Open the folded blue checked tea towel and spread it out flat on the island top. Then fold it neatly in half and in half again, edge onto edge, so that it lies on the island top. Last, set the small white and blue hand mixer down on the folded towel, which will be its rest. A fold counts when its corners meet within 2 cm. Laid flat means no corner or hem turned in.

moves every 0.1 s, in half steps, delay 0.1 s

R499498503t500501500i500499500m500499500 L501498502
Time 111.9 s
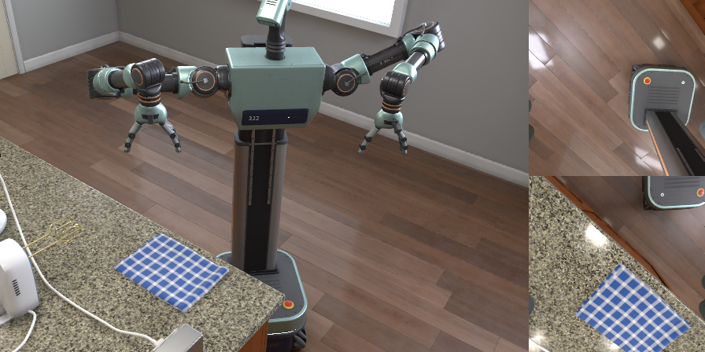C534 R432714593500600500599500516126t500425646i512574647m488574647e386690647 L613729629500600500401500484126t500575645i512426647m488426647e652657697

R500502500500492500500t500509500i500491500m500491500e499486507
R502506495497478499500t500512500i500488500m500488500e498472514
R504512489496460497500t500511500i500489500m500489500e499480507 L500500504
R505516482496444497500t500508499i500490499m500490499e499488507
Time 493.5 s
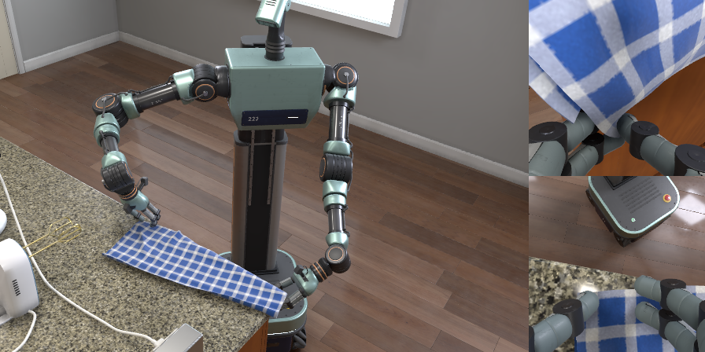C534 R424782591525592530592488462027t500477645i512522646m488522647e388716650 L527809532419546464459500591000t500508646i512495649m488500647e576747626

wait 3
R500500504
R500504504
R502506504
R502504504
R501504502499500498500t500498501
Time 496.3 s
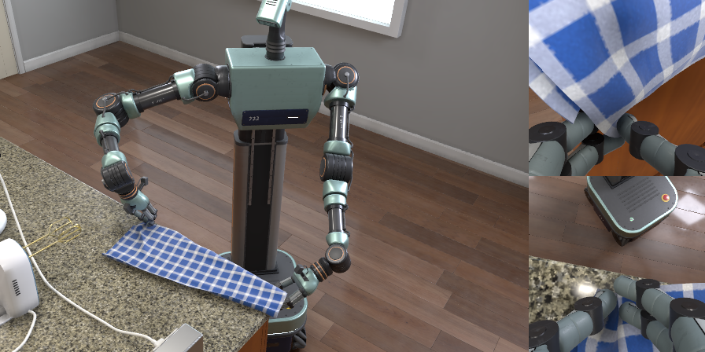C534 R424782591526592530592487462000t500492647i512506648m488509648e388716650 L527809533419546464459500591000t500508646i512495649m488500647e576747626

Rt500515493
hold
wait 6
R502498504 L512496516504500505500
R501492502498500501500t500515493i500487494m500488495 L524490531510500511500
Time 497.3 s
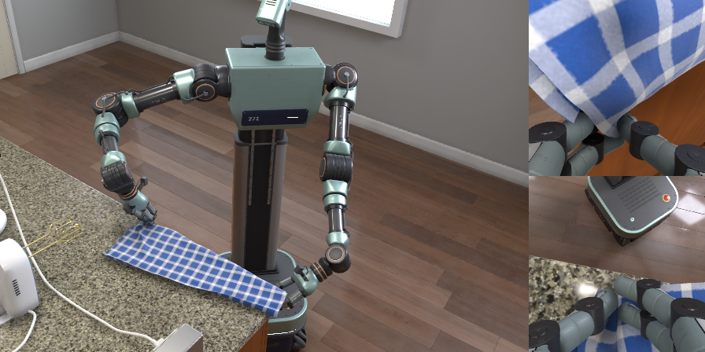C534 R424782591526592530592487462000t500493647i512506648m488508647e388716650 L527809533419546464459500591000t500508646i512495649m488500647e576747626

R501480497496500502500t500516493 L530476539516498519500
R502468495497500504500t500511495i500491496m500491496 L528456535520496523500
R504466494497500504500t500507497i500495498m500493498 L525438524521498525500
R503468492496500502500t500506497i500496498m500494498 L521422512519498524500
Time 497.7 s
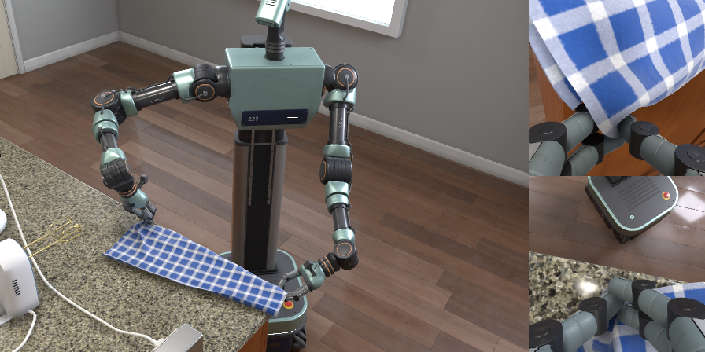C534 R423778590524593529592488462000t500496646i512502646m488506647e388713649 L532804539415540467458485590000t500507646i512495649m488500647e579755634

R502468490495500503500 L518414505517498521500
R500466491495498504500 L513414505518498518500
R497458488495498504500 L507412497518494518500
R494452483493500503500 L501416488518492518500
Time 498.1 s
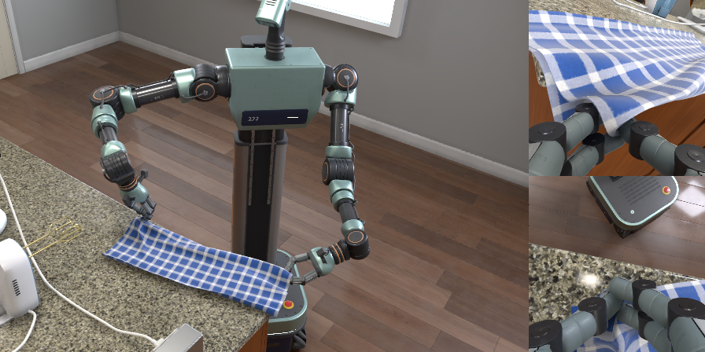C534 R424772587522594526592489463000t500495646i512502647m488506647e387709648 L536787540410531470460466585000t500507646i512495649m488500646e581757637

R490442478489500505500 L495416480519490515500
R486436476490498507500 L492418475519488515500
R485436474489500505500 L488422475517488516500
R484436472487502504500t500507497 L483420470517488516500
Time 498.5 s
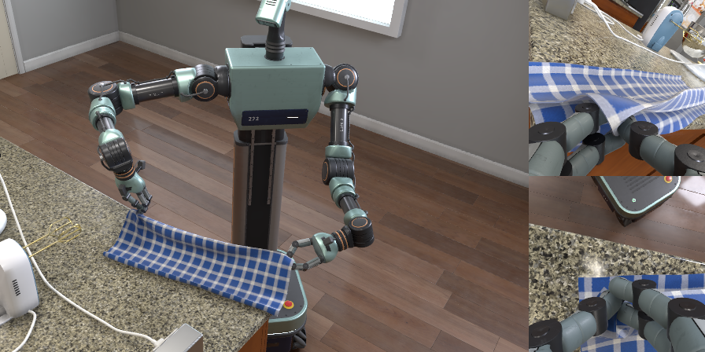C534 R421760582518596520593490465000t500495646i512502647m488506647e387705646 L535769536409525467459450577000t500507646i512495649m488501646e580756635

R482436473485502505500 L482420468518488514500
R482436471482502504500 L482424468518488514500
R478438468482504504500 L480426468518488514500
R477438467479504503500 L478424464518488514500
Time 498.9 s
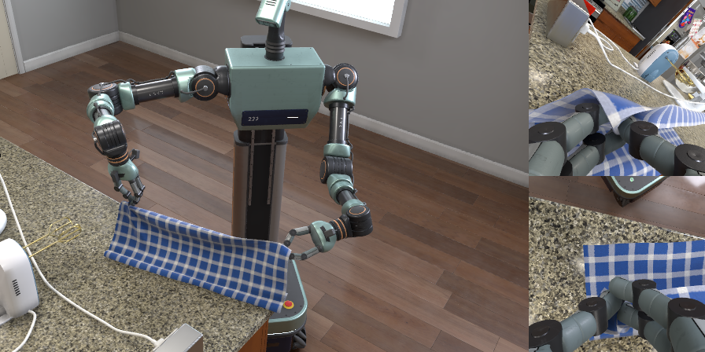C534 R417747574515598509593489465000t500495646i512502647m488506647e387702645 L531753529410520462459436565000t500507646i512495649m488501646e578752630

R476442465479504502500 L477428462517488512500
R474440464477506502500 L474428459517488512500
R474444464475506503500 L474432459517488512500
R473446462474504506500 L471432459514490511500
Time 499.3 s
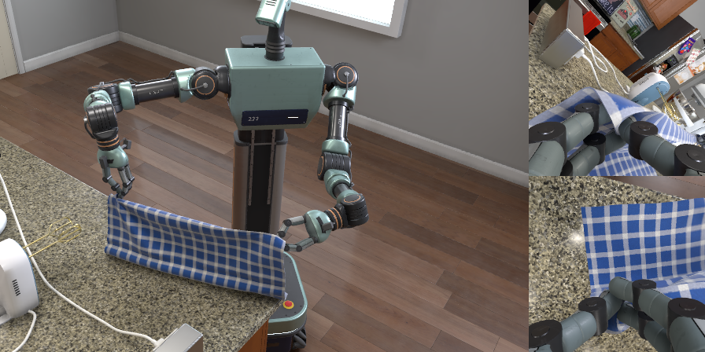C534 R412734565513599493592485463000t500495646i512502647m488506647e387701643 L525737520411517457460425552000t500507646i512495649m488501646e574744623

R470448461473504504500 L471434459516490510500
R471450459473504504500 L470434457518490509500
R467452460473504504500 L468436458517490507500
R470458461473502504500 L468440458516490506500
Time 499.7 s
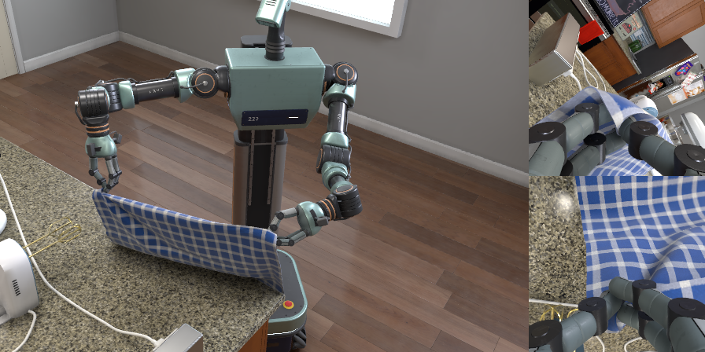C534 R405723555510596474591481464000t500495646i512502647m488506647e388701642 L518723510413516453463416539000t500507646i512495649m488502646e571732615

R473468467478502504500 L473452467513492505500
R479476475482500504500 L481464476511492504500
R489488487490500503500 L491480486
L499490498501498502500
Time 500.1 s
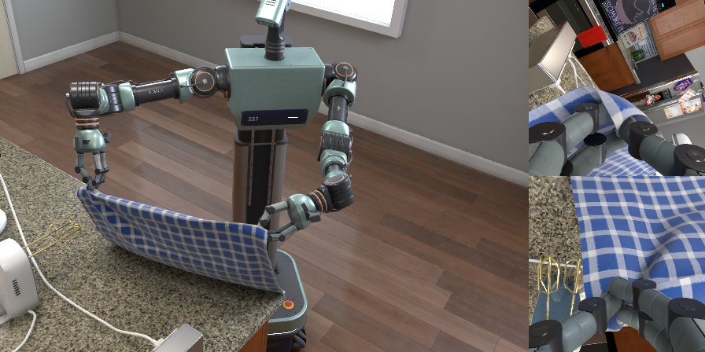C534 R399716546507591458591477466000t500495646i512502647m488507647e388701641 L512713501416518449464411528000t500507646i512495649m488502646e569717609

R502498504498500501500
hold
L503498505500500500500
L503498505
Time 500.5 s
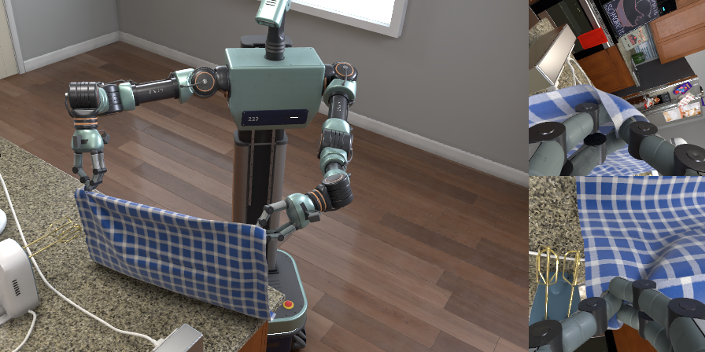C534 R398716545507590457592477467000t500495646i512502647m488507647e388701641 L512712500416518449465411527000t500507646i512495649m488502646e569715609

hold
R503498505
R503498507
hold
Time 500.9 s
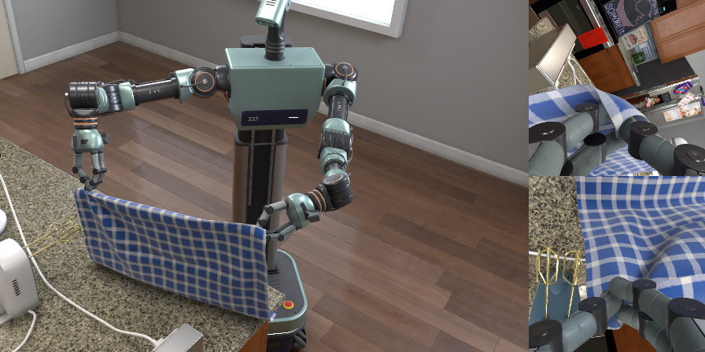C534 R398716545507590457592477467000t500495646i512502647m488507647e388701641 L512712500416518449464411527000t500507646i512495649m488502646e569715609

hold
hold
L503498505
hold
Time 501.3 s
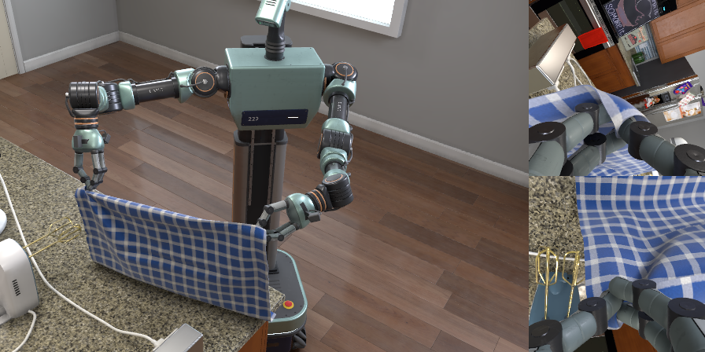C534 R398716546507590457592477467000t500495646i512502647m488507647e388700641 L512712500416518449464411527000t500507646i512495649m488502646e569715609

hold
hold
hold
hold
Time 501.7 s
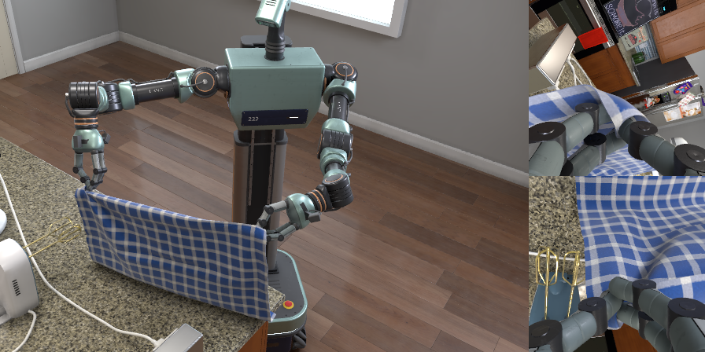C534 R398716546507590457592477467000t500495646i512502647m488507647e388700641 L512712501416518449464411527000t500507646i512495649m488502646e569715609

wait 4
R518494518503502496500 L517494507504500503500
R536490529507504492500 L529492510508498507500
R552484539510506488500 L545490514513498509500
R563484547514506487500 L553492517516498510500
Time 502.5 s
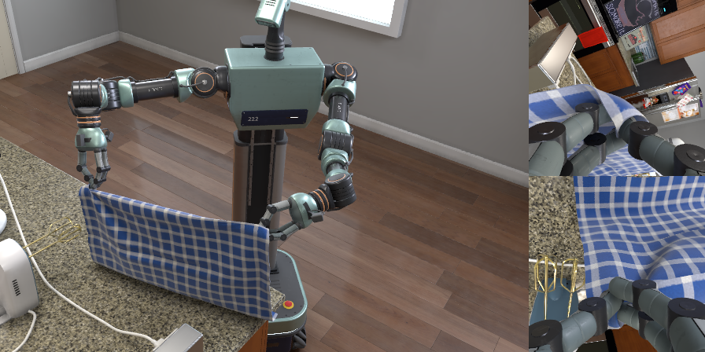C534 R402715548509591459590476465000t500495646i512502647m488507647e387698642 L514712501416518449466409524000t500507646i512495649m488502646e570717609

R567488552514504489500 L557490521514498511500
R570490553515502490500t500509496i500494498m500493497 L560494522516498510500
R570494553514500489500t500510495i500493497m500492496 L558494523516498510500
R570498548513500489500t500511495m500491496 L557496521517496512500
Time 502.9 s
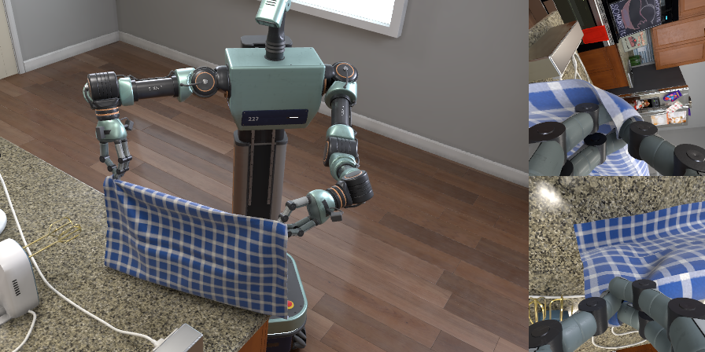C534 R416712558515594468587472459000t500495646i512502647m488507647e387698642 L526710505415518450473405513000t500506646i512495649m488502646e576723611

R574500551511500490500t500512494i500492496m500490495 L561496524517496512500
R574498551508498489500t500513494i500491496m500489495 L561498526518496509500
R573498554509500491500 L561498528518494509500
R569498555509500491500t500512494 L557498530518494509500
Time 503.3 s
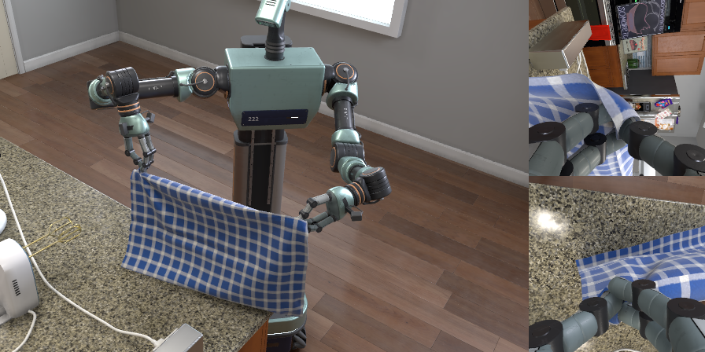C534 R432712568522595476585469457000t500496646i512502647m488507647e387695644 L538710509416518449480402499000t500506646i512495649m488502646e582728613

R562502554510498493500e493464523 L551502531519496511500
R556506555511498495500e492422539 L547506533519496511500
R556512560511500495500e499444525 L545514538519496511500
R557518561513500496500e500482509 L544522541520494510500
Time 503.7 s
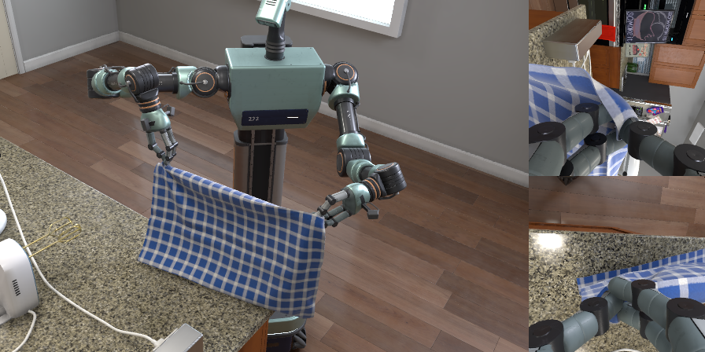C534 R445713579526595483584469455000t500496646i512502647m488507647e386687648 L549711515416519448487402485000t500506646i512495649m488502646e589734617

R550532558514502497500e502510490 L536534538523492511500
R541544551516508501500e501506493 L527544533525490515500
R522548540515510504500t500511495i500492496e501504493 L513550527522490514500
R507542528512508507500t500512494i500491495e503494501 L503544521516492510500
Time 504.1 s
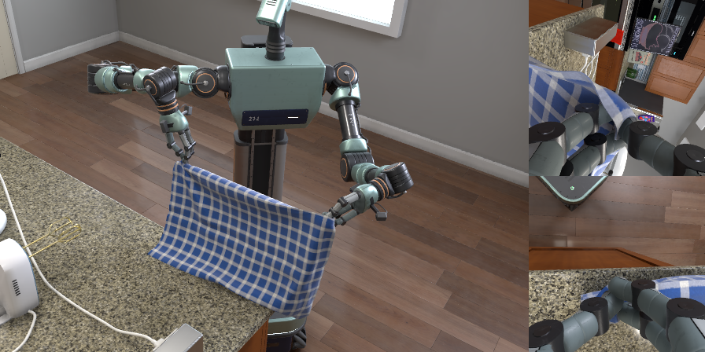C534 R456720591527596492582473450000t500496646i512502647m488507647e386686648 L557719523418520447497405468000t500506646i512495649m488502646e593743624

R499528516507504505500m500488495e500490500 L499526512509496505500
hold
hold
Rt500509495i500494497m500490496
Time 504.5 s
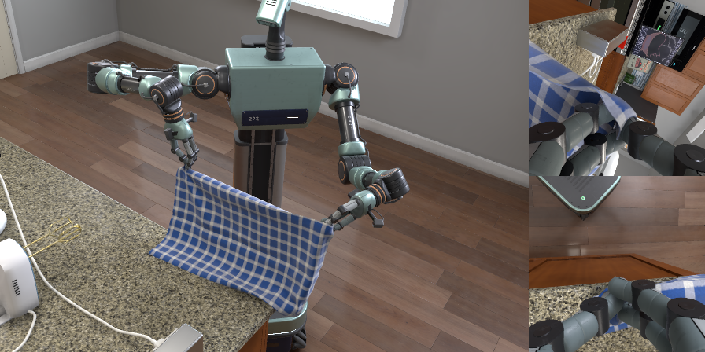C534 R457726594523597497581479445000t500496646i512502646m488508647e386685648 L557725525419521445503408460000t500506646i512495649m488502646e593748627

Rt500505497i500496498m500493497
L502498504
hold
hold
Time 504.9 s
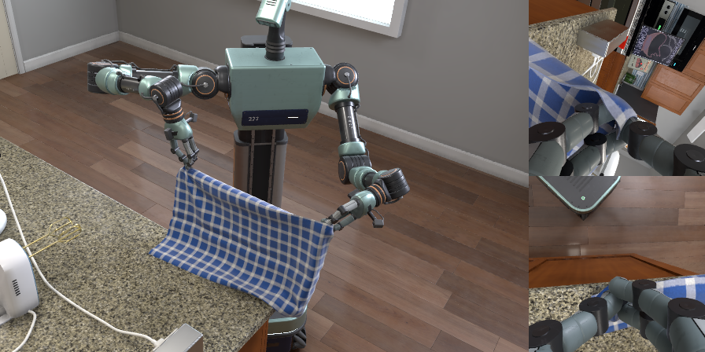C534 R457726594523597497581479445000t500496645i512502646m488508647e386685648 L557725525419521446503408460000t500506646i512495649m488502646e593748627

hold
hold
hold
hold
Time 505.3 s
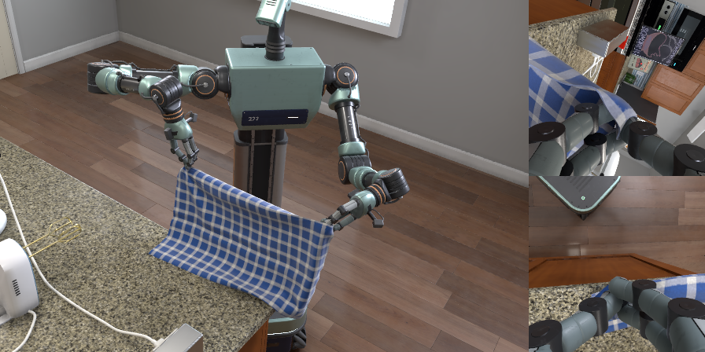C534 R457726594523597497581479445000t500496645i512502646m488507647e386685648 L557725525419521446503408460000t500506646i512495649m488502646e593748627

hold
hold
hold
hold
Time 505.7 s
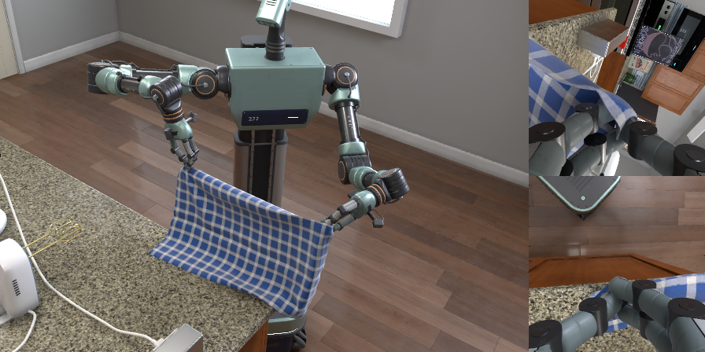C534 R457726594523597497581479445000t500496645i512502646m488507647e386685648 L557725525419521446503408460000t500506646i512495649m488502646e593748627

hold
R504482505503498492500 L506480504498498501500
R511464504502496486500e501488506 L512462505
R516448506496498487500e499488512 L516444510498500501500
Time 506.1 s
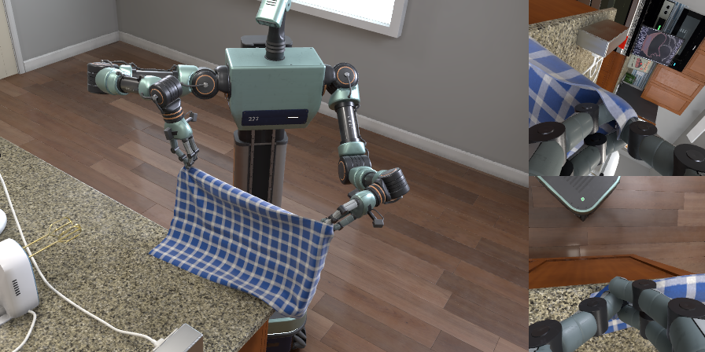C534 R457725594525597498581478445000t500496645i512502646m488507647e386686648 L557724525419521445503408461000t500506646i512495649m488502646e593748627

R521438512487502491500 L519434515
R528434516483504488500e500502504 L525430519496500502500
R529438519485502487500t500507497e499504507 L529434519496500500500
R527456518490502489500t500508497i500494498m500492497e500484513 L526452516497498499500
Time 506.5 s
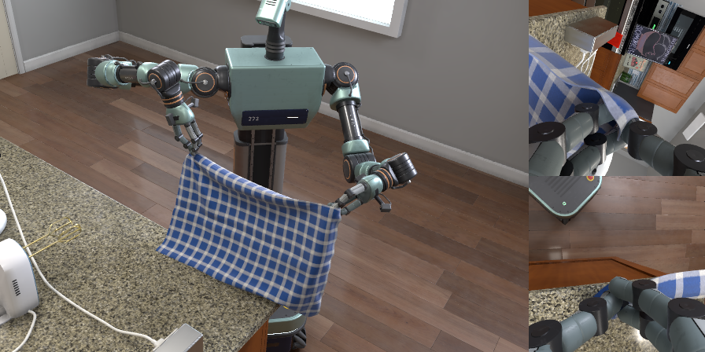C534 R462713595534594490578466447000t500496645i512502646m488507647e386683650 L561711527419520445504408462000t500506646i512495649m488502646e597744625

R520480515497502493500t500506497i500496498m500493497e501470520 L520476515500498500500
R510508511504502498500 L512510512503500501500
R502530508507500505500 L503532507504500500500
R498524505 L497526504
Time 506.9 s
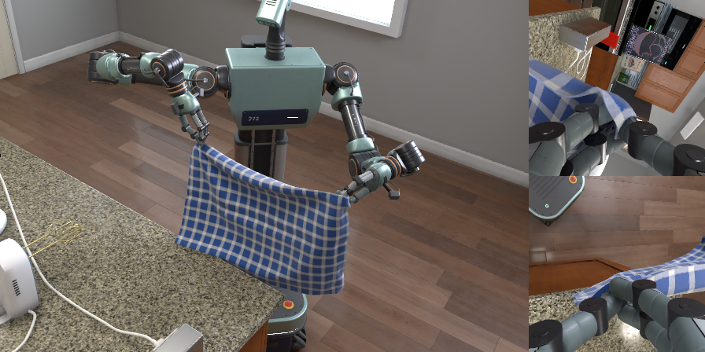C534 R466708598538591487575461447000t500496645i512502647m488507647e386680653 L565706530420520444503407462000t500506646i512495649m488502646e601743625

R497508504504500503500
L499500503
R500498504500500500500
R503498505t500506498
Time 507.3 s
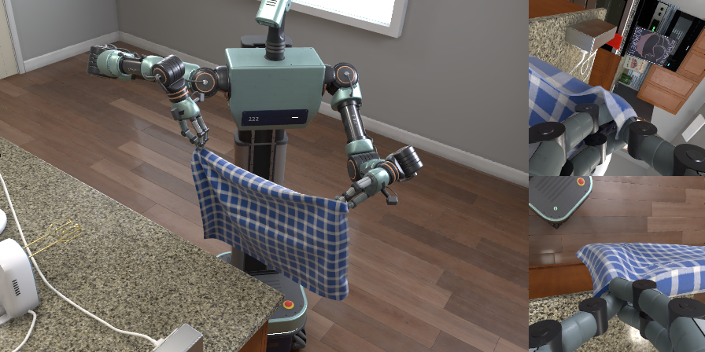C534 R466711597536593490576464446000t500496645i512502646m488507647e387675655 L565710530420521444503408461000t500506646i512495649m488502646e600744626

hold
hold
hold
R498498505
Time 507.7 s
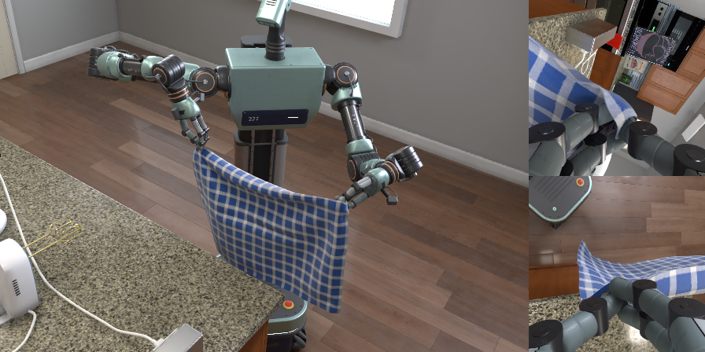C534 R466711597537592490576464446000t500496646i512503647m488507647e386676654 L565710530420521444503408461000t500506646i512495649m488502646e600744626

R497498504 L501496502
hold
hold
hold
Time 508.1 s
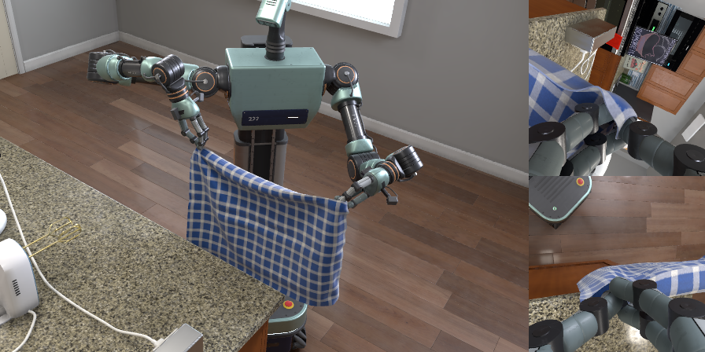C534 R466711597537592490576464446000t500496646i512503647m488507647e386679653 L565710530420521444503408461000t500506646i512495649m488502646e600744626

hold
hold
hold
hold
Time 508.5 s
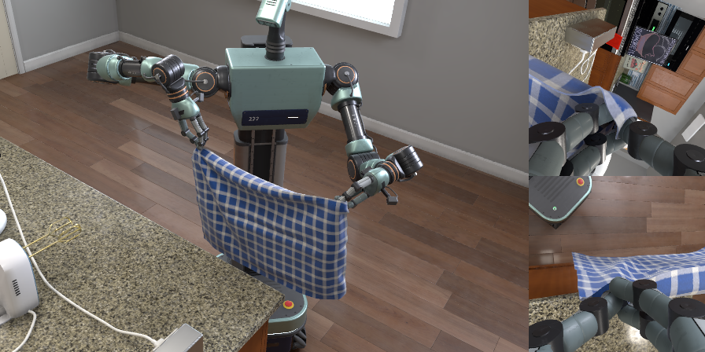C534 R466711597537592490576464446000t500496646i512503647m488507647e386679653 L565710530420521444503408461000t500506646i512495649m488502646e600744626

hold
hold
hold
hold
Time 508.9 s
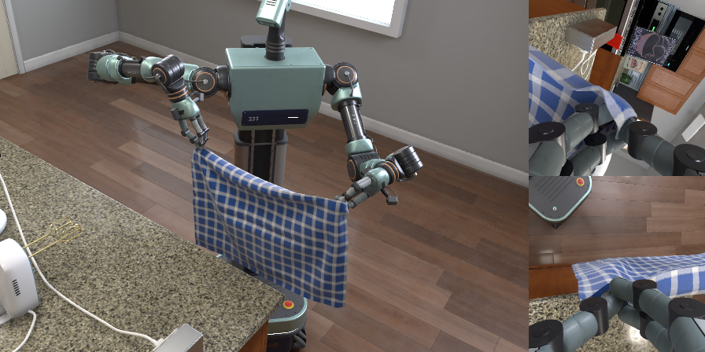C534 R466711597537592490576464446000t500496646i512503647m488507647e386679653 L565710530420521444503408461000t500506646i512495649m488502646e600744626

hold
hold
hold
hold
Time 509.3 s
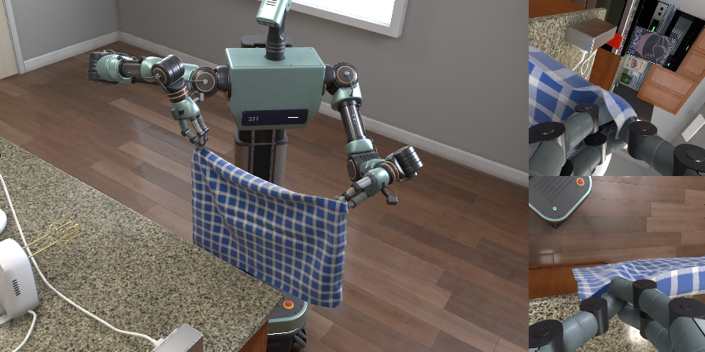C534 R466711597537592490576464446000t500496646i512503647m488507647e386679653 L565710530420521444503408461000t500506646i512495649m488502646e600744626

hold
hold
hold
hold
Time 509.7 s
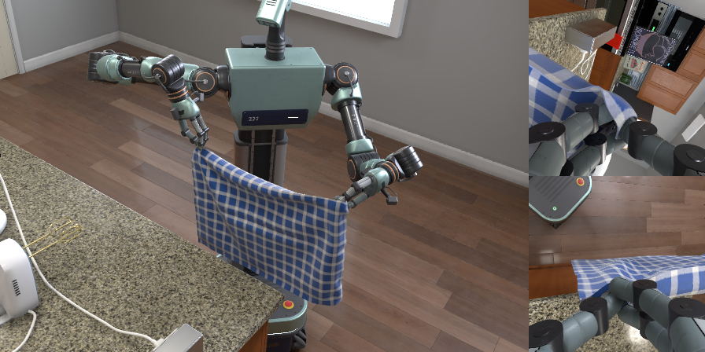C534 R466711597537592490576464446000t500496646i512503647m488507647e386679653 L565710530420521444503408461000t500506646i512495649m488502646e600744626

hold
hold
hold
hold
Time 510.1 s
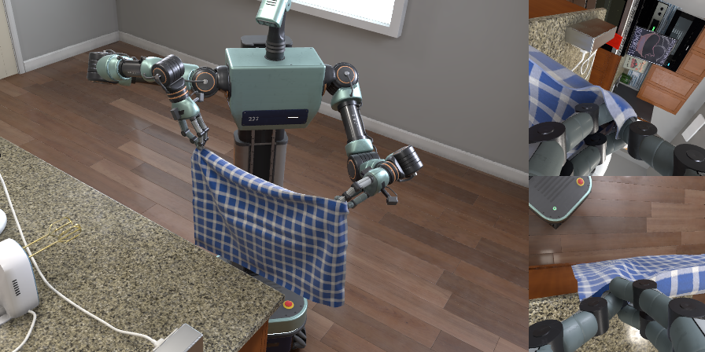C534 R466711597537592490576464446000t500496646i512503647m488507647e386679653 L565710530420521444503408461000t500506646i512495649m488502646e600744626

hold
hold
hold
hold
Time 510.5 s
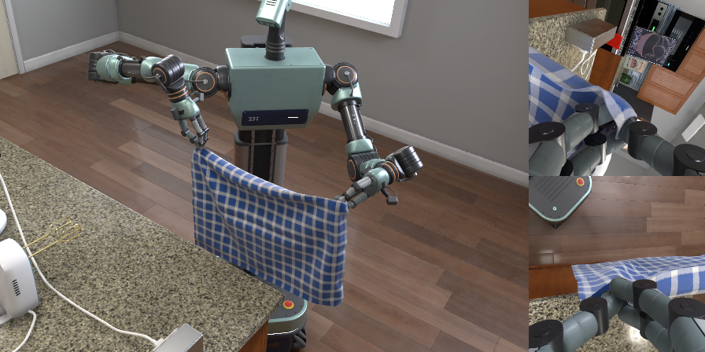C534 R466711597537592490576464446000t500496646i512503647m488507647e386679653 L565710530420521444503408461000t500506646i512495649m488502646e600744626

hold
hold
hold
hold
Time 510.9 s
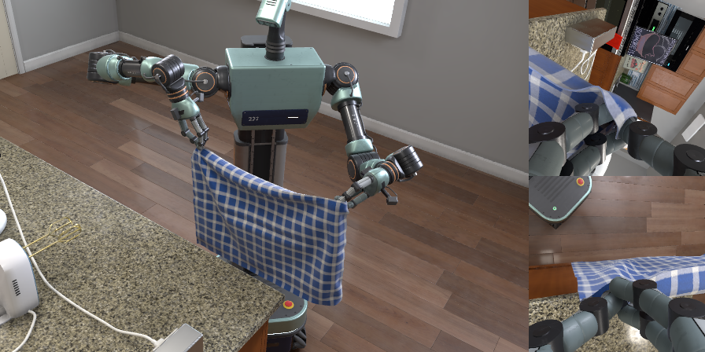C534 R466711597537592490576464446000t500496646i512503647m488507647e386679653 L565710530420521444503408461000t500506646i512495649m488502646e600744626

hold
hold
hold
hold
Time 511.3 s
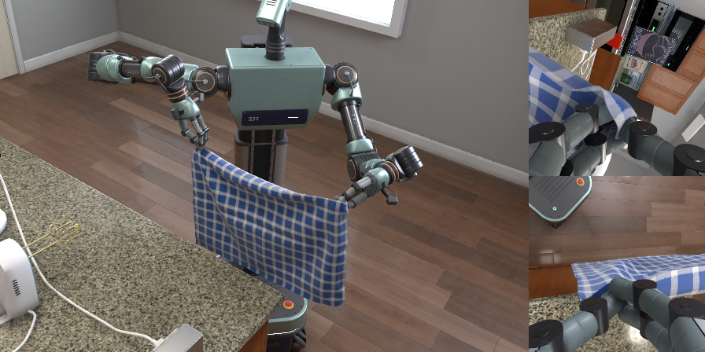C534 R466711597537592490576464446000t500496646i512503647m488507647e386679653 L565710530420521444503408461000t500506646i512495649m488502646e600744626

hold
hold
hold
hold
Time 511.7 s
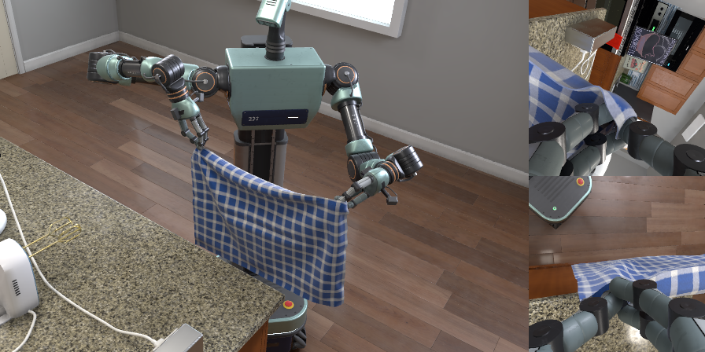C534 R466711597537592490576464446000t500496646i512503647m488507647e386679653 L565710530420521444503408461000t500506646i512495649m488502646e600744626

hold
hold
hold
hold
R499502503 L501500502
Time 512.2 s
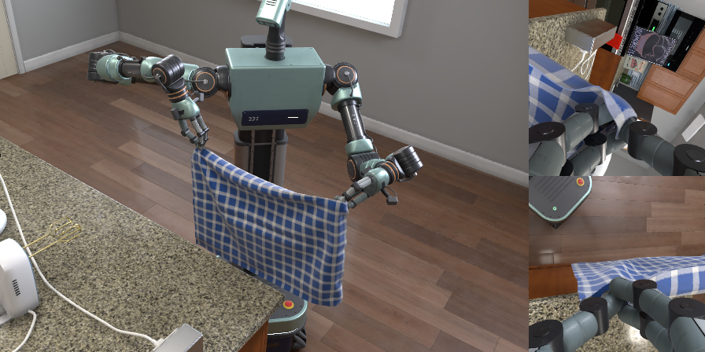C534 R466711597537592490576464446000t500496646i512503647m488507647e386679653 L565710530420521444503408461000t500506646i512495649m488502646e600744626

R495512503506492499500 L496510502
R489524501513486498500e500536478 L491522500502502499500
R479536499512490505500e500514487 L484532499
R472544498506498517500e500482504 L477540498500502500500
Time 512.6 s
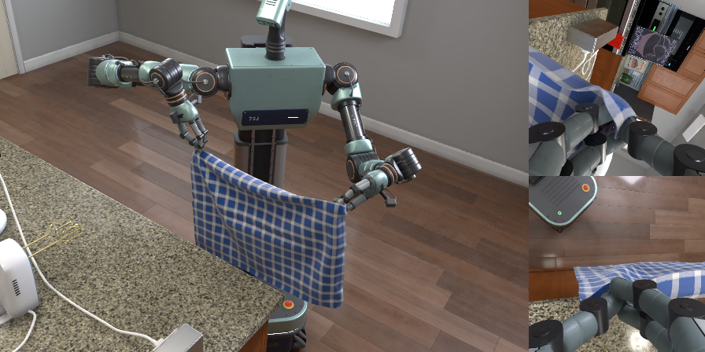C534 R465714597538593496579466449000t500496646i512503647m488507647e386684650 L564712530419521445503408460000t500506646i512495649m488502646e599745626

R469548500502504523500e501482502 L473546500
R470546499500506522500t500506497i500495498 L473544500500502500500
R471546494500504518500 L471544496
R469546491502500517500e500510496 L469546491503500501500
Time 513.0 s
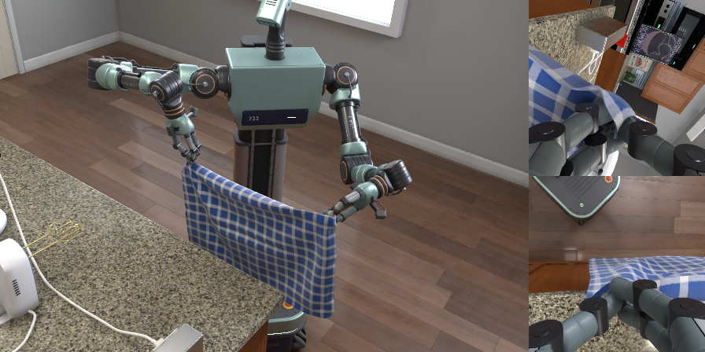C534 R458724596525597499582478447000t500496646i512503647m488507647e386683649 L558722529419521446502408460000t500506646i512495649m488502646e594749629

R464546486503498514500e502504495 L464542486
R462538485503500514500 L464534484
R458530483502500513500e497506495 L463524483
R454524478502500513500e499506498 L459516480
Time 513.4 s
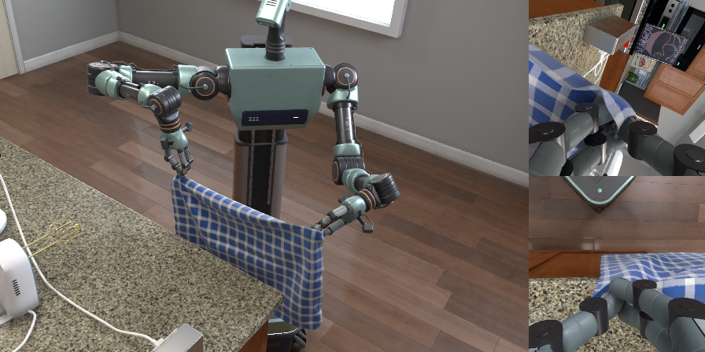C534 R451734592514599501584488447000t500496645i512503647m488507647e386685648 L550731525418522446503409459000t500506646i512495649m488502646e587751629

R452520474501500511500 L455510475499500503500
R451514473498502510500 L452508474
R452510474498502510500 L455506475
R452510474499502507500 L455502475
